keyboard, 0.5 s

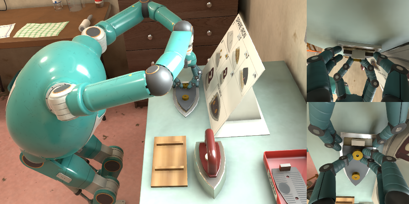R 56 788 1181, 0 100 -1, 100 0 4, 18, tips 0 -20 145, 12 19 146, -12 12 146. L 56 806 1213, -8 61 -79, 100 7 -5, 76, tips 0 47 145, 12 -46 147, -12 -46 147. Base. Camera 830, -6 59 81, 100 9 0

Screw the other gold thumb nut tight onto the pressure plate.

R> d1 r1 w1 e63 x18 thumb 0 7 -3 index 0 -4 -1 middle 0 -5 -2 L> x15 index 0 2 1
